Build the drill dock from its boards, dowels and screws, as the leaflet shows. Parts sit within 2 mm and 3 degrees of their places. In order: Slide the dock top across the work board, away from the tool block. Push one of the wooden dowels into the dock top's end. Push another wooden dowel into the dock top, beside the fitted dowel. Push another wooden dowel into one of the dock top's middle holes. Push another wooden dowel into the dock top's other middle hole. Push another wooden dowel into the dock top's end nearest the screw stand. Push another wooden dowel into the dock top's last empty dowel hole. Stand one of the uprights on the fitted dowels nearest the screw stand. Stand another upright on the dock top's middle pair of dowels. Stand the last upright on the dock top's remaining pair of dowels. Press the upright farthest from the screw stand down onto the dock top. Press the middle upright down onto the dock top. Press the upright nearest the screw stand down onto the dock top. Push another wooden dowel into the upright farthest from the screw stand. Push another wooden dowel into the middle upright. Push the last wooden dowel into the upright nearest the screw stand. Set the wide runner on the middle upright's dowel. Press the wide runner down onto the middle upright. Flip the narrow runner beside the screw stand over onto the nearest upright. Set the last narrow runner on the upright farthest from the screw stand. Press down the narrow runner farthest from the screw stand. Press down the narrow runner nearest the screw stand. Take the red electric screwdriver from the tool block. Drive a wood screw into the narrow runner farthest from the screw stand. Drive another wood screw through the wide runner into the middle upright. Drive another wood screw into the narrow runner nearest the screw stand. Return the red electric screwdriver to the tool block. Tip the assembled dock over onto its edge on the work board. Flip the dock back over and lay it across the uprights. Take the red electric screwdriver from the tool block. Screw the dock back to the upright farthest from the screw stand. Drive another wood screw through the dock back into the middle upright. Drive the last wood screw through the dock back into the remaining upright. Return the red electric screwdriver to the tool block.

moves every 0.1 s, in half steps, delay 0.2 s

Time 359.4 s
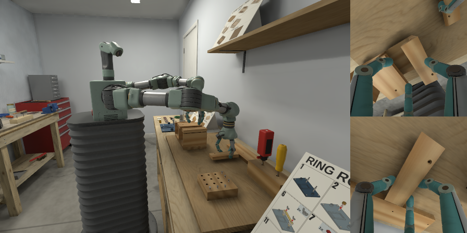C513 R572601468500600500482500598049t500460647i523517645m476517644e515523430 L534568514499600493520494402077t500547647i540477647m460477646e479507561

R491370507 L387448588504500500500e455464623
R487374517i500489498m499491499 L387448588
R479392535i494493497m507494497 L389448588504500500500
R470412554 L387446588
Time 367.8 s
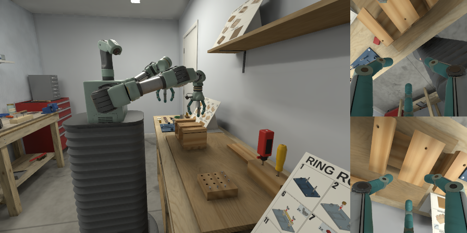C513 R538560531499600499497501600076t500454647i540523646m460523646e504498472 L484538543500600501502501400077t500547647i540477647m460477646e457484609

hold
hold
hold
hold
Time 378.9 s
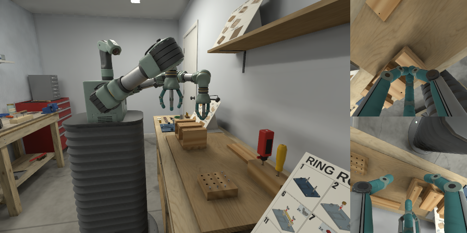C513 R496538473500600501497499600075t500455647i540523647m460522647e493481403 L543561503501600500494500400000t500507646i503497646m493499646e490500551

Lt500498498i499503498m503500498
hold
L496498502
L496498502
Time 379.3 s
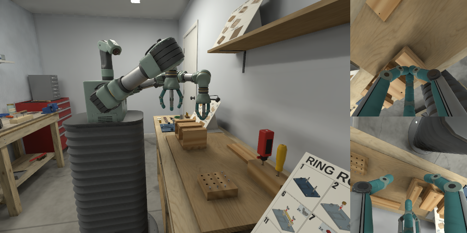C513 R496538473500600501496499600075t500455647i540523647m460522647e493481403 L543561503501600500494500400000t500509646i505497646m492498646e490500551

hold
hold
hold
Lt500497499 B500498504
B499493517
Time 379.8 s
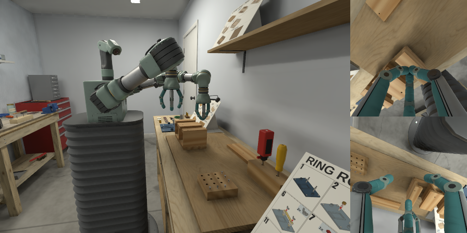C513 R496538473500600501497499600075t500455647i540523647m460522647e493481403 L543561503501600500494500400000t500509646i505497646m492498645e490500551

B498486534
B498479551
B498474562
B498471569
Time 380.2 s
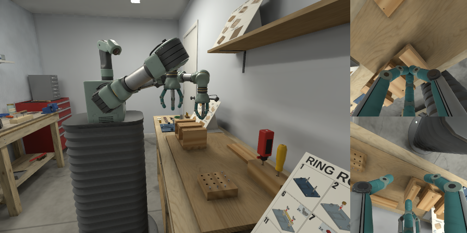C513 R497538476500600500490500600075t500455647i540523647m460522647e497481404 L542561509501600500501500400000t500509647i505497646m492498645e487500552

B498472569
Lt500496498 B498474563
B498479551
Li497503498 B499485535
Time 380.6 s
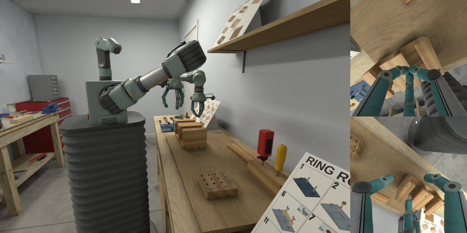C513 R501538482500600501471499596075t500455647i540523647m460522647e513481413 L539561523501600500520500402000t500509647i505497646m492498645e476500556

B500493517
Lm504501499
hold
hold
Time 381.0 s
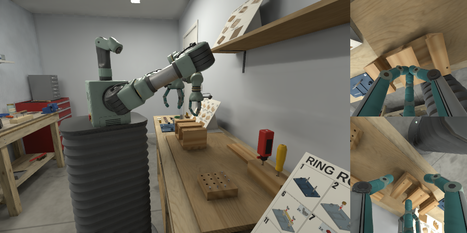C513 R502538486500600500463499593075t500455647i540523647m460522647e522481419 L536561530501600500528500404000t500509646i505497646m492498645e470500558

hold
hold
hold
hold
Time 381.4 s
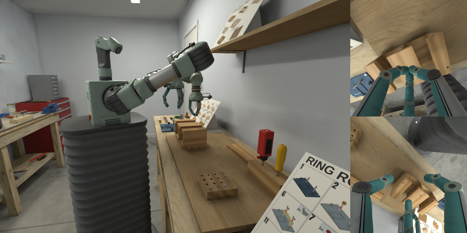C513 R501538486500600500463499593075t500455647i540523647m460522647e522481419 L536561530501600500528500404000t500509646i505497646m492498646e470500557

hold
hold
R513498489500494500500
R534500474500488500500
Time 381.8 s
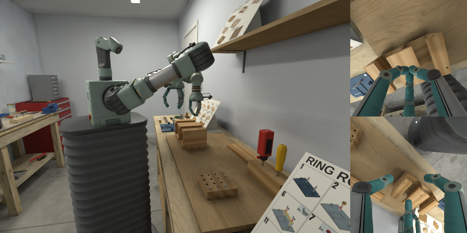C513 R502538486500600500463499593075t500455647i540523647m460522647e522481419 L536561530501600500528500404000t500509646i505497646m492498646e470500557

R566500453500478500500
R589502436500470500500
R604504423500464498500
R610504420500462498500 Li496503498m505501498
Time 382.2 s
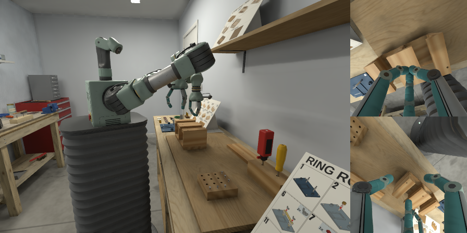C513 R508538481499600501456499590075t500455647i540523647m460522647e522483414 L536561530501600500528500404000t500509646i505497646m492498646e470500557

R610504420498462498500
R610502422498460498500
R612502422498460498500
R612502420500460498500
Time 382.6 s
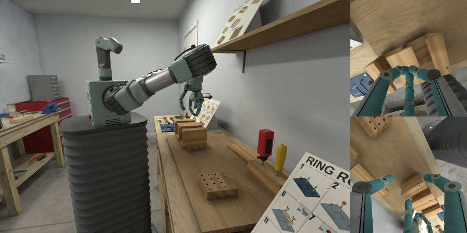C513 R526539468499600501439499579075t500455647i540522647m460522647e520487400 L536561530501600500528500404000t500509646i505496646m492498646e470500557

R612504420500462498500 Lt500496498
R612504418500462498500
R612504420498460498500e495502488
R612504420498460498500e498498498
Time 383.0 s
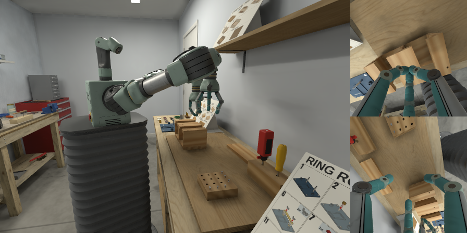C513 R544540455499600501423499564075t500455647i540522647m460522647e517490391 L536561530501600500528500404000t500509646i505496646m492498646e470500558

R612502422498460498500
R612502420498460498500
R612502420498460498500
R612502420498460496500
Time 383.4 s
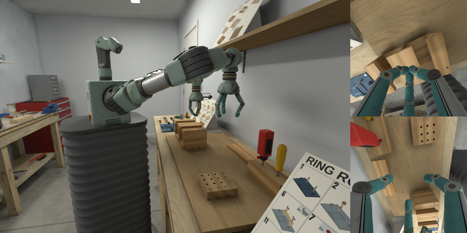C513 R563541442499600501411499546075t500455647i540522647m460522647e516490389 L536561530501600500528500404000t500509646i505496646m492498646e470500558

R612502420500462496500e530516552
R610504424500462496500e539522569
R597512429500466498500
R580520442498470498500
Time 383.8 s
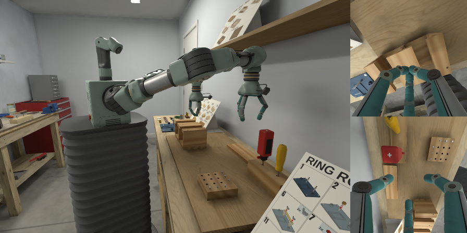C513 R581542428500600501403499526075t500455647i540522647m460522647e518491393 L536561530501600500528500404000t500509646i505496646m492498646e470500558

R551516464498480498500
R523510484498488498500
R504500496
hold
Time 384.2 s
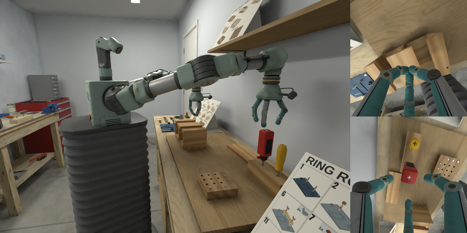C513 R594545419499600500401499511075t500455647i540522647m460522647e524495404 L536561530501600500528500404000t500509646i505496646m492498646e470500558

hold
hold
R496516498
R498538494500498500500
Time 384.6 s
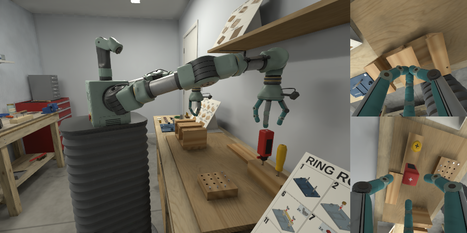C513 R595545418500600500400500510075t500455647i540522647m460522647e525495405 L536560530501600500528500404000t500509646i505496646m492498646e470500558

R497566492
R496584494
R494596498
R494600500
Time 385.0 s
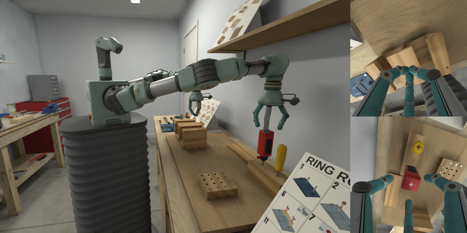C513 R595552418500600500400500509075t500455647i540522647m460522647e525498404 L536561530501600500528500404000t500509646i505496646m492498646e470500558

R494598502
R494588502
R496570502
R496550500500500498500
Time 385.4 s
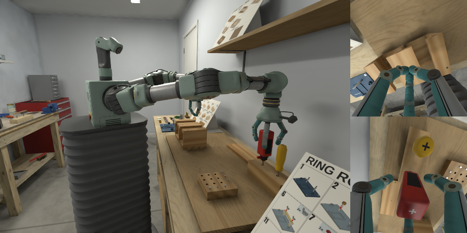C513 R595568417500600500400500509075t500455647i540522647m460522647e526506400 L536561530501600500528500404000t500509646i505496646m492498646e470500558

R496528502
hold
hold
R494502500
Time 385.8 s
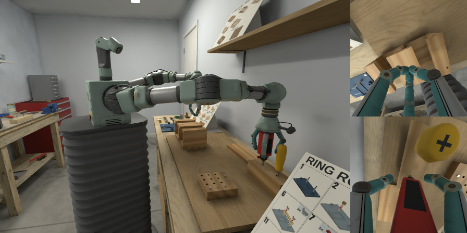C513 R595576417500600500400500509075t500455647i540522647m460522647e526511399 L536561530501600500528500404000t500509646i505496646m492498646e470500558

hold
hold
hold
hold
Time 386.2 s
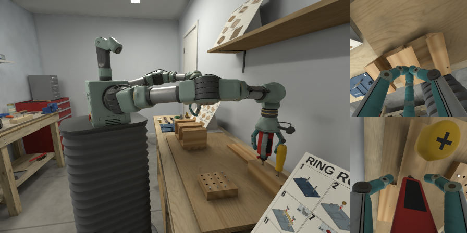C513 R595576418501600500400500509075t500455647i540522647m460522647e526511398 L536561530501600500528500404000t500509646i505496646m492498646e470500558

hold
hold
hold
hold
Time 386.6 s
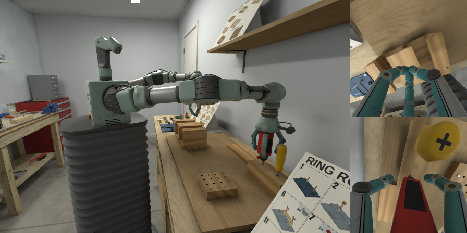C513 R595576418500600500400500509075t500455647i540522647m460522647e526511398 L536561530501600500528500404000t500509646i505496646m492498646e470500558

Li497503498
hold
hold
hold
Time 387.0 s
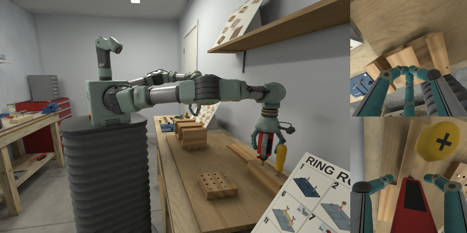C513 R595576418500600500400500509075t500455647i540522647m460522647e526511398 L536561530501600500528500404000t500509646i505496646m492498646e470500558

hold
hold
hold
hold
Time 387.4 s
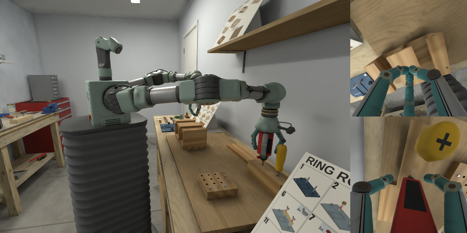C513 R595576418500600500400500509075t500455647i540522647m460522647e526511398 L536561530501600500528500404000t500509646i505496646m492498646e470500558

hold
hold
hold
hold
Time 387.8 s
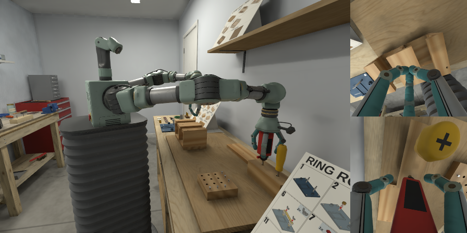C513 R595576418500600500400500509075t500455647i540522647m460522647e526511398 L536561530501600500528500404000t500509646i505496646m492498646e470500558

hold
hold
hold
hold
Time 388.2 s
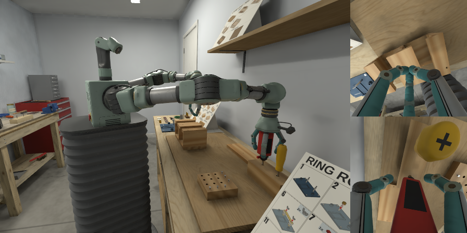C513 R595576418500600500400500509075t500455647i540522647m460522647e526511398 L536561530501600500528500404000t500509646i505496646m492498646e470500558

hold
hold
hold
hold
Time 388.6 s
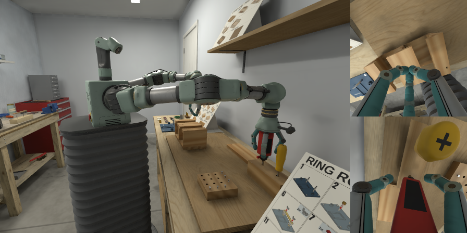C513 R595576418500600500400500509075t500455647i540522647m460522647e526511398 L536561530501600500528500404000t500509646i505496646m492498646e470500558

Rt500504500i497499500m503498500
Rt500505500i495498500m505498500
Rt500505500m505498500
Rt500505500i495497500m505497500
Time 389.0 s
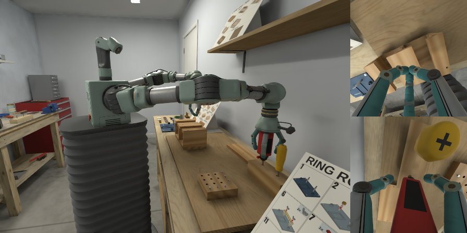C513 R595576418500600500400500509072t500457647i539522647m462522647e526511398 L536561530501600500528500404000t500509646i505496646m492498646e470500558

Rt500505500i495497500m505497500
Rt500506500i495497500m505497500
Rt500506500i495497500m506497500
Rt500506500i495497500m506497500
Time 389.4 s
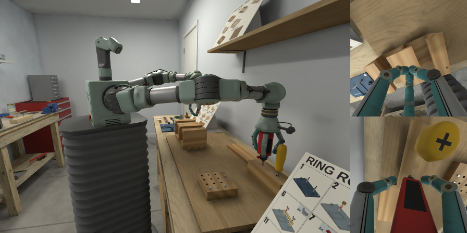C513 R595576418500600500400500509059t500463647i533519647m468519647e526511398 L536561530501600500528500404000t500509646i505496646m492498646e470500558

Rt500506499i499499499m506497499
Rt500506500i500500499m506496499
Rt500505500m505497499
Rt500505500m501499500
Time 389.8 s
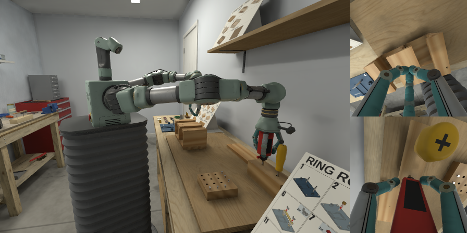C513 R595576417500600500400500509048t500471646i531518647m474515647e526511398 L536561530501600500528500404000t500509646i505496646m492498646e470500558

Rt500505500
Rt500507497i491495497m510494496
Rt500523488i468482485m532482481
Rt500537475i453473466m545474461
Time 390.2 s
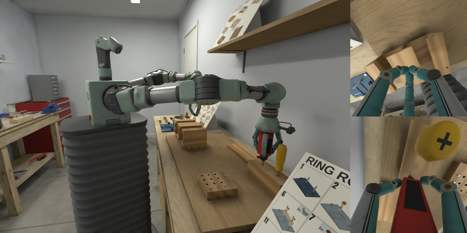C513 R595576418500600500400500509045t500475647i532518647m475515647e526511398 L536561530501600500528500404000t500509646i505496646m492498646e470500558

R494498500t500541470i450471457m548472452
R494482500
R494458500m548474453
R494422500i450473458
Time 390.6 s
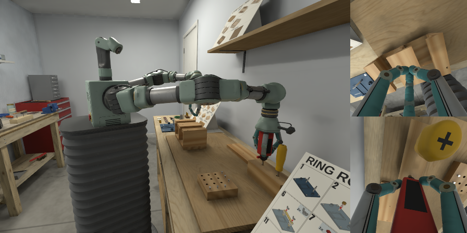C513 R595576418500600500400500509039t500478646i530516646m477512646e526511398 L536561530501600500528500404000t500509646i505496646m492498646e470500558

R492390501t500539471
R476382500
R456394499
R426432497498500502500
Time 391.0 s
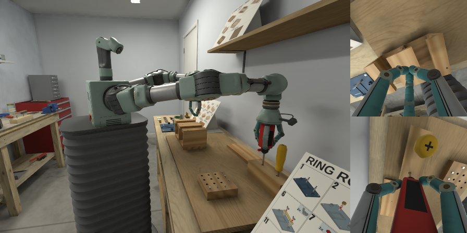C513 R595566417500600501400500509039t500478645i530516646m477513646e526507398 L536561530501600500528500404000t500509646i505496646m492498646e470500558

R400468495
R378496493498500502500
R364508492
R354512493498500502500
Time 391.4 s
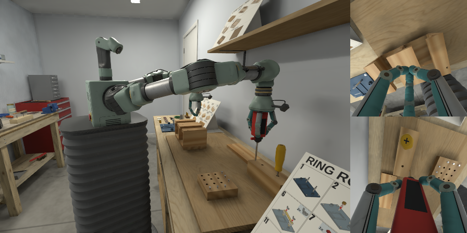C513 R584556417500600500400500509039t500478645i530516646m477513646e520500390 L536561530501600500528500404000t500509646i505496646m492498646e470500558

R350512493
R364520496i449474458
R394534496
R430538497
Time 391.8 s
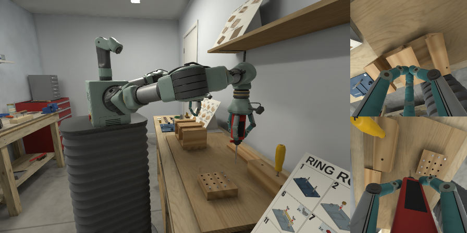C513 R562558416500600499400501509039t500478645i530516646m477513646e509504372 L536561530501600500528500404000t500509646i505496646m492498646e470500558

R462528499
hold
hold
hold
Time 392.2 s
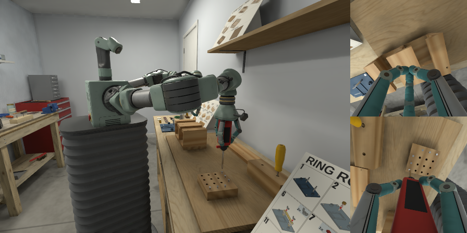C513 R551564416500600498400500509039t500478645i530517646m477513646e504511365 L536561530501600500528500404000t500509646i505496646m492498646e470500558

hold
R496494500
Rt500539472i449474457m549475453
R498494498
hold
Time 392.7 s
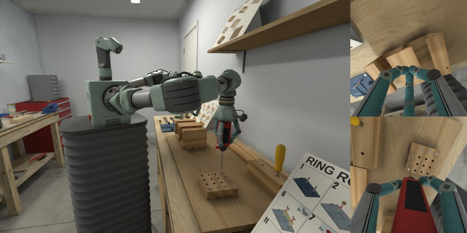C513 R551564416499600499400500509039t500478645i530517646m477513646e503511364 L536561530501600500528500404000t500509646i505496646m492498646e470500558

hold
hold
R498500500
R500508500504500498500
R500514500
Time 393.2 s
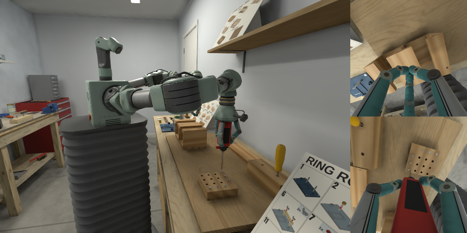C513 R551564415499600499400500509039t500478645i530517646m477513646e503511364 L536561530501600500528500404000t500509646i505496646m492498646e470500558

R498514500
R496514500
R496512500
hold
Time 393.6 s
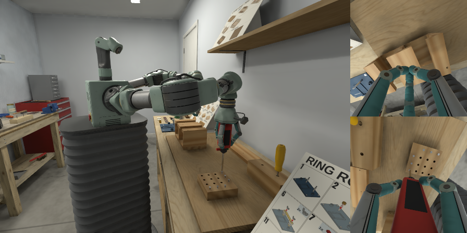C513 R552567415500600500400500509039t500478645i530517646m477513646e503512364 L536561530501600500528500404000t500509646i505496646m492498646e470500558

R496512500500500500500
hold
hold
hold
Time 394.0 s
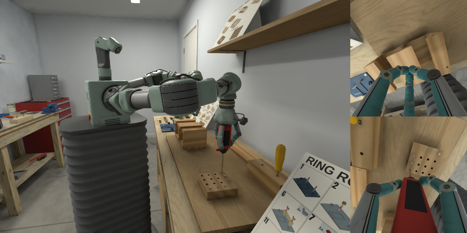C513 R551567416501600500400501509039t500478645i530517646m477513646e503513364 L536560530501600500528500404000t500509646i505496646m492498646e470500558

R496504498t500538473i448474457m549475452
R496490498
R496472498
R496450500
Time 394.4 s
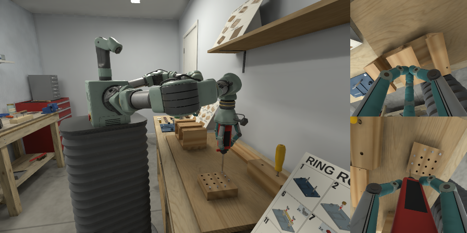C513 R552567416501600501400501508039t500478645i530517646m477513646e503513364 L536561530501600500528500404000t500509646i505496646m492498646e470500557

R496430502
R494430502
R494442502
R496462502
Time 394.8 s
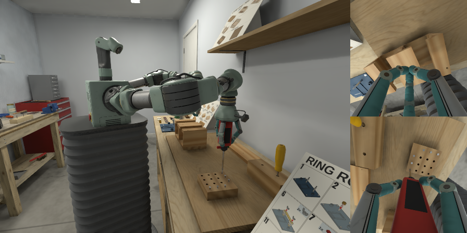C513 R552562415500600501400500509039t500478645i530517646m477513646e503512364 L536561530501600500528500404000t500509646i505496646m492498646e470500558

hold
hold
hold
hold
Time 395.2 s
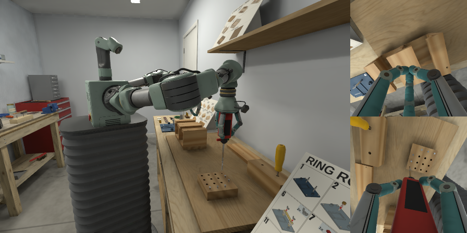C513 R551556415500600501400500509039t500478645i530517646m477513646e503509365 L536560530501600500528500404000t500509646i505496646m492498646e470500558

Rt500537474i448474456m550475451
hold
hold
R496494502
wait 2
R489482519 L511486491498500498500
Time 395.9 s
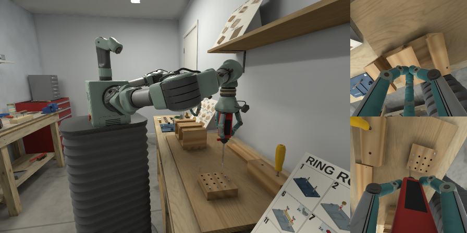C513 R552556415500600500400500509039t500478645i530517646m477513646e503509365 L536561530501600500528500404000t500509646i505496646m492498646e470500558

R483468537 L525474482496498498500
R478456553 L540464473494498496500
R478452557 L546460473494498496500
R478450559 L548460471494498496500
R477446565 L548464477490496493500
